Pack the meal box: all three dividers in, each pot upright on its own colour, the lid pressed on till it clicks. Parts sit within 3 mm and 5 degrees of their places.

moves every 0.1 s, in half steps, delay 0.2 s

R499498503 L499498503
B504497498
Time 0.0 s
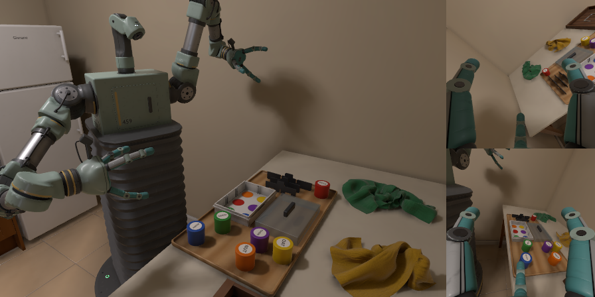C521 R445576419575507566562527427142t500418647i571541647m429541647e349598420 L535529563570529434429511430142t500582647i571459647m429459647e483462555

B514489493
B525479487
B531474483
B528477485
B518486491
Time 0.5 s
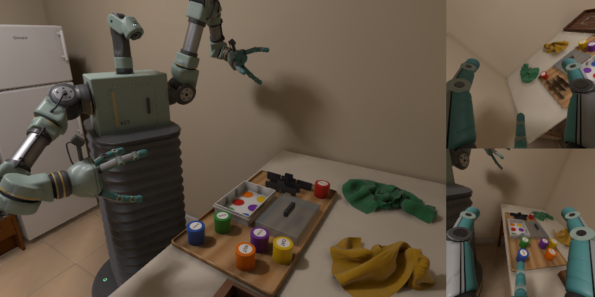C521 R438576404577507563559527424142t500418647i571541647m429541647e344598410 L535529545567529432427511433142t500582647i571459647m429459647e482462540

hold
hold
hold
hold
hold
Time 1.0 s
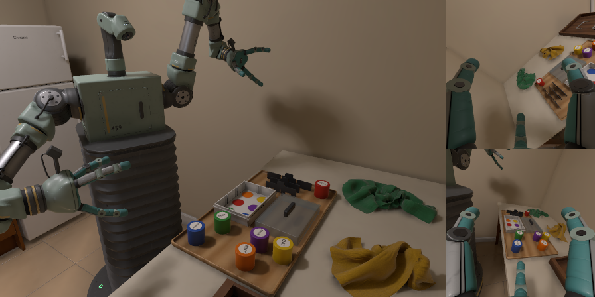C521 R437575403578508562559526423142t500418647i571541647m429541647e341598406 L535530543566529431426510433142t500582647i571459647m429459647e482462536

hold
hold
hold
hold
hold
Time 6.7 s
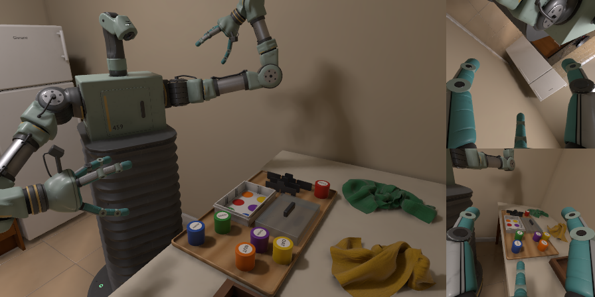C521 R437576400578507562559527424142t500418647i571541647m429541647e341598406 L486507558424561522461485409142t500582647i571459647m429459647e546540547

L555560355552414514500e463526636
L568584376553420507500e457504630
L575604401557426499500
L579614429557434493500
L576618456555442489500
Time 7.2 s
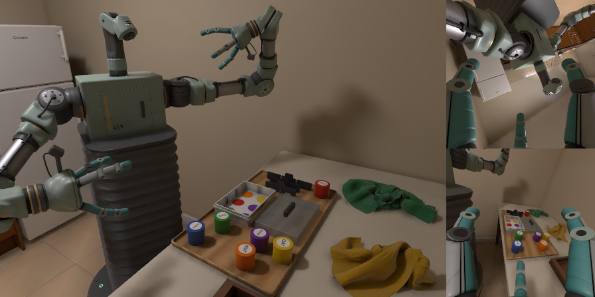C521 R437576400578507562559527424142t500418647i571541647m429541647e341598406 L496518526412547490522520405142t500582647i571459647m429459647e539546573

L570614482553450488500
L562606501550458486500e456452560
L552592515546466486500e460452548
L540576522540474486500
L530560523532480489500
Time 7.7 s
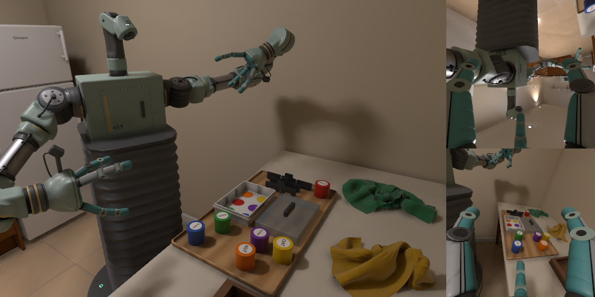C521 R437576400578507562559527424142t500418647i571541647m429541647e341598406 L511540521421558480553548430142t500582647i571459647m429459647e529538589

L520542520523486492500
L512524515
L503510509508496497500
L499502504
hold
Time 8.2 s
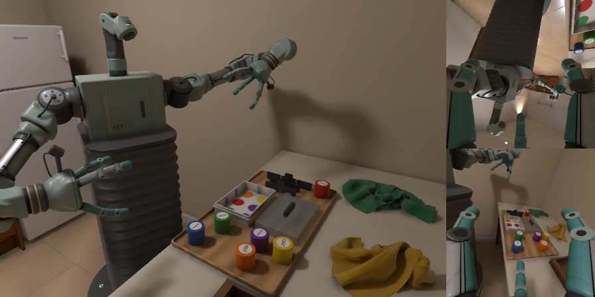C521 R437576400578507562559527424142t500418647i571541647m429541647e341598406 L516549524426565482561555443142t500582647i571459647m429459647e525533593

hold
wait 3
L494496500
hold
hold
hold
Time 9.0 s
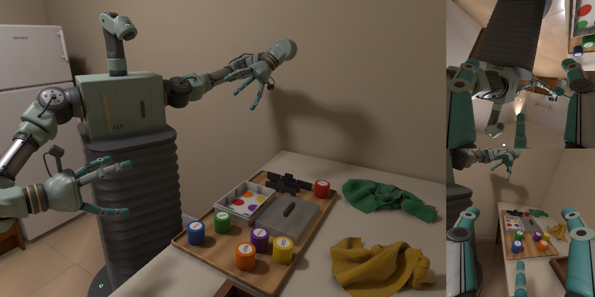C521 R437576400578507562559527424142t500418647i571541647m429541647e341598406 L515549524426565483562555444142t500582647i571459647m429459647e525533593

L514520497503496490500t500497500i498501500m502501500
L531542491506492481500t500489500i490506500m510506500
L550570484510488469500t500488500i490506500m510506500
L562588482512484462500t500490500i490506500m510506500
L569598480512482455500t500493500i491505500m509505500
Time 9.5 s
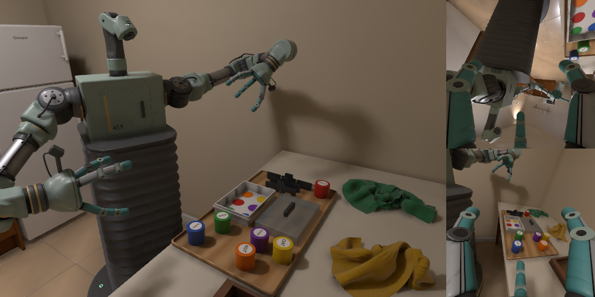C521 R437576400578507562559527424142t500418647i571541647m429541647e341598406 L519554523432571482568552448129t500573647i563464647m437464647e526533592

L573602478511480454500t500494500i490506500m510505500
L573604478510480452500t500495500i490505500m510505500
L573606478509478452500t500494500i491505500m509506500
L573606478509478452500t500493500i490506500m509506500
L573606478507476453500t500492500i490506500m510506500
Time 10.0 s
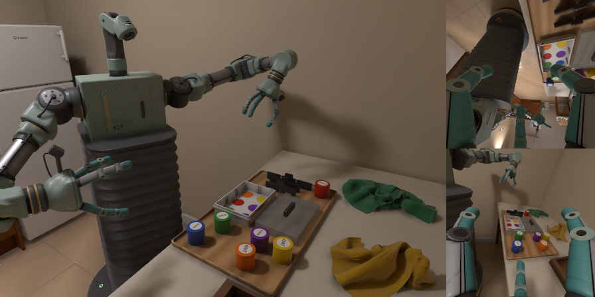C521 R437576400578507562559527424142t500418647i571541647m429541647e341598406 L536578518461590481588530462099t500561647i548472647m452472647e526534591

L572604476505476454500t500492500i490506500m510506500
L572604476503476454500t500492500i490506500m510506500
L572606476502478453500t500492500i490506500m511506500
L573606478500476453500t500492500i489506500m511506500
L572606476500476453500t500489500i489506500m511506500
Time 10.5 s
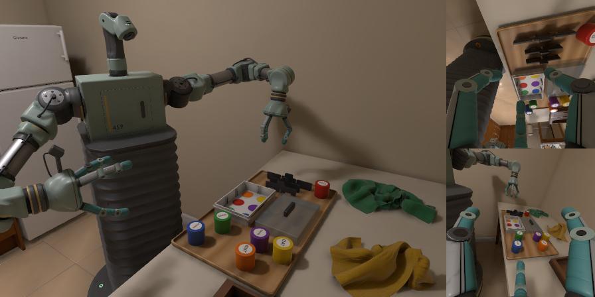C521 R437576400578507562559527424142t500418647i571541647m429541647e341598406 L552599514494598481598502478068t500549647i533481647m467481647e528536590

L570604477498478454500t500488500i489506500m511506500
L561592480498480458500t500488500i489507500m511506500
L550574484496484465500t500487500i495503500m505503500
L530546489t500487499i495503499m505503499
L515522495498494488500t500487499
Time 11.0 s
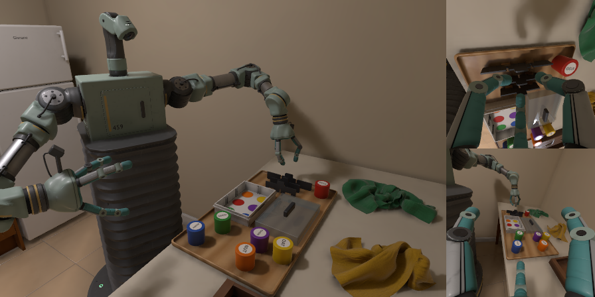C521 R437576400578507562559527424142t500418647i571541647m429541647e341598406 L566618510523596482596475492035t500531647i520489647m480488647e532542586

Lt500493497i488507495m513507495
Lt500498500i499501500m501501500
Lt500494498i492504497m508504497
Lt500483493i483510489m517510489
L496502501t500501500i501499500m499499500
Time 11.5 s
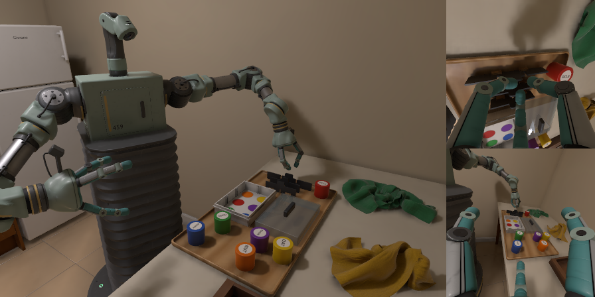C521 R437576400578507562559527424142t500418647i571541647m429541647e341598406 L567620509527595481596472494015t500519645i512493644m488493644e533543585

L495520504t500504503i509495504m491495504
L495540504
L495550504
L497548503
L496534501
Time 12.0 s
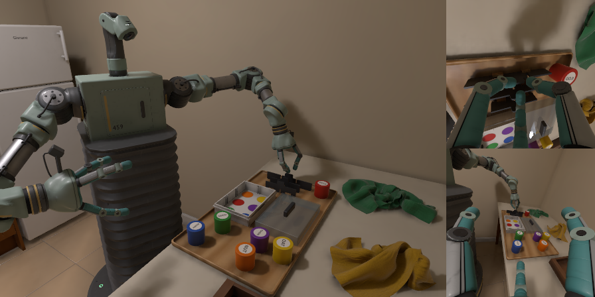C521 R437576400578507562559527424142t500418647i571541647m429541647e341598406 L567626509527595481596472494023t500520646i517490646m483490646e533544584

hold
hold
hold
hold
L498498501t500496500i497502500m503502500
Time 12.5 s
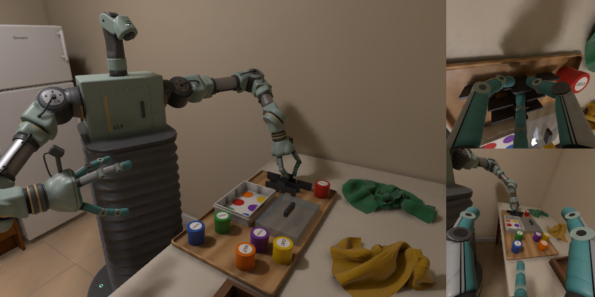C521 R437576400578507562559527424142t500418647i571541647m429541647e341598406 L567630509527595481596472494024t500520647i517490646m483490646e534546583

Lt500495500i496502500m504502500
Lt500495500i496502500m504502500
Lt500495500i496502500m504502500
Lt500495500i496502500m504502500
Lt500495500i496502500m504503500
Lt500495500i495503500m504503500
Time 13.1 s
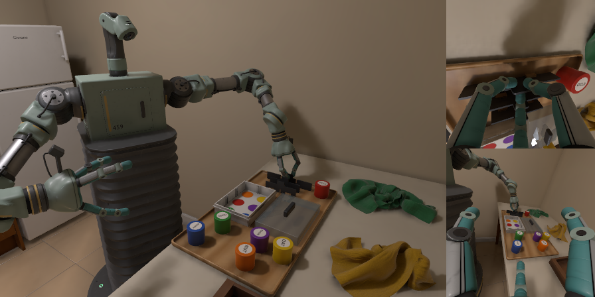C521 R437576400578507562559527424142t500418647i571541647m429541647e341598406 L567630509527595481596472494011t500512647i512493647m488493647e534546583

Lt500495500m501500500
Lt500494500i495503500
Lt500500499i495503499m500500499
Lt500494497i493504496m509506496
Lt500483489i480511484m523514484
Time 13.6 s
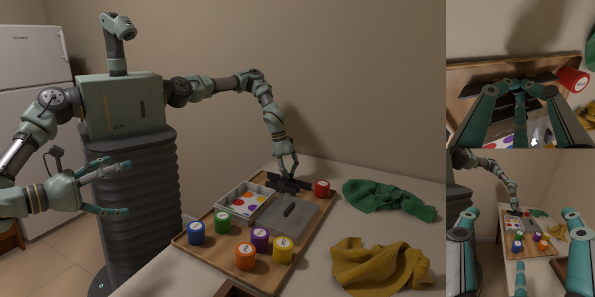C521 R437576400578507562559527424142t500418647i571541647m429541647e341598406 L567630509527595481596472494004t500508648i508496647m488493647e534546583

Lt500473481i470517471m533519472
L498492501t500471478i467518467m535520467
L498468501t500472479i468518469m535520468
L496436501500502500500m534520469
L489404493500508500500
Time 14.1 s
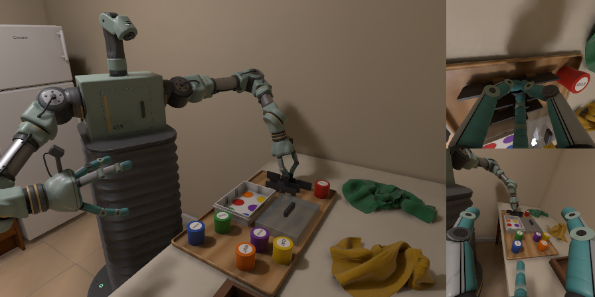C521 R437576400578507562559527424142t500418647i571541647m429541647e341598406 L567629509527595481596472494000t500505645i505497645m491494646e534545583

L478390485500518500500
L465404474500532500500e494490506
L456428465501542502500e501504497
L449458459501548502500
L448476455501552502500
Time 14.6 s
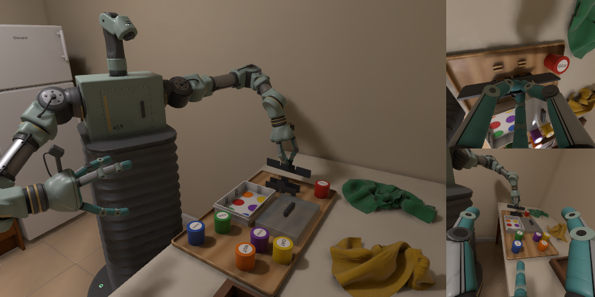C521 R437576400578507562559527424142t500418647i571541647m429541647e341598406 L563612506524595478594472481000t500505645i505497645m491494646e532542586

L448490455503552501500
L446494456503552501500
L446498456501552502500
L446498456501552502500
L446498456500552500500
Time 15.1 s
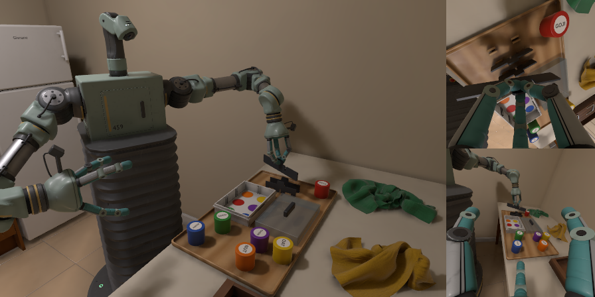C521 R437576400578507562559527424142t500418647i571541647m429541647e341598406 L553610497514595473582473449000t500505645i505497645m491494646e534545582

L446498456502552499500
L448498455502552499500
L447498453502552499500
L447500453501552502500
L445498454501552502500
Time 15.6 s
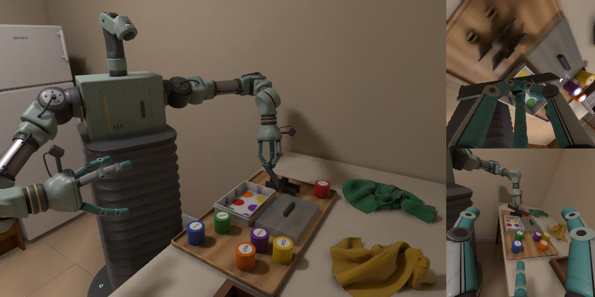C521 R437576400578507562559527424142t500418647i571541647m429541647e341598406 L542610487503596471556474421000t500505645i505497645m491494646e538551576

L446498456502552499500
L446498456502552499500
L445498454502552499500
L447500453502552499500e518534432
L447500453502552499500e517530428
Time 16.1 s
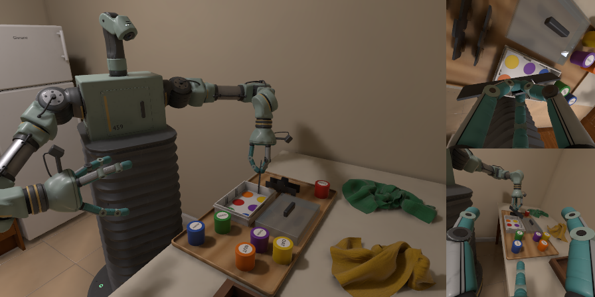C521 R437576400578507562559527424142t500418647i571541647m429541647e341598406 L531610478492596473526476406000t500505645i505497645m491494646e542559565

L448502455502550499500e515524429
L454506461502544499500e511526437
L463510468500536500500e507522449
L476510481500524500500
hold
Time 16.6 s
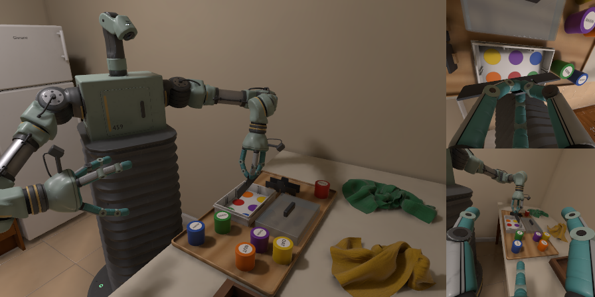C521 R437576400578507562559527424142t500418647i571541647m429541647e341598406 L523611470485596477498477403000t500505645i505497645m491494646e544564553

hold
L496498501
hold
hold
L497514499
L497528499500498500500
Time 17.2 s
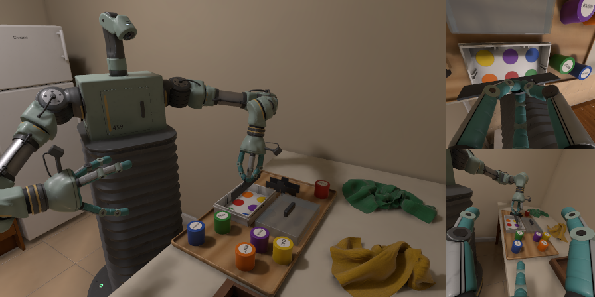C521 R437576400578507562559527424142t500418647i571541647m429541647e341598406 L521613469484596478493476403000t500505645i505497645m491494646e544565551

L497538499
L498536501
L498530501
L498522501
L497514499
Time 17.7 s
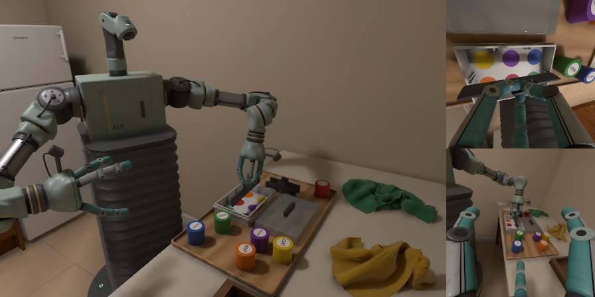C521 R437576400578507562559527424142t500418647i571541647m429541647e341598406 L521619469484596478493477403000t500505645i505497645m491494646e544567551

L497506497
hold
L496500499498500501500
L498502501495500504500
L499506503493500505500
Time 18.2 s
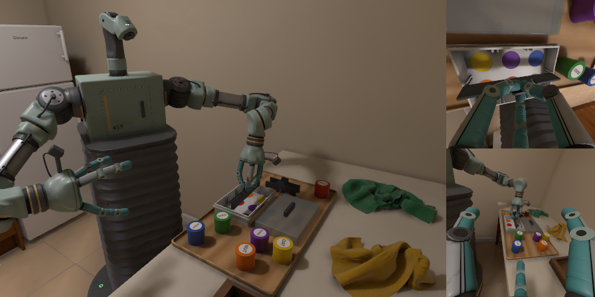C521 R437576400578507562559527424142t500418647i571541647m429541647e341598406 L521621468484596477493476403000t500505645i505497645m491494646e544568550

L499510503493500505500
L499512503495500504500
L498518501
L498524501
L498528501498500501500
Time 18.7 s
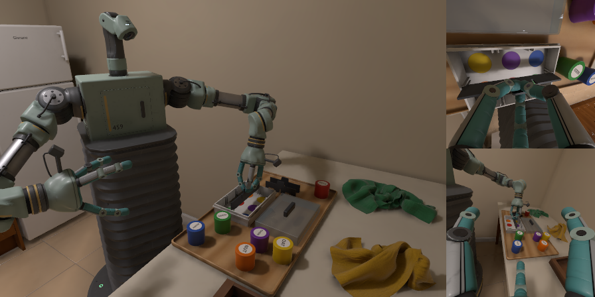C521 R437576400578507562559527424142t500418647i571541647m429541647e341598406 L521624468481595474494473404000t500505645i505497645m491494646e543569553

L499528503
L499522503
L498516501
L498508501
hold
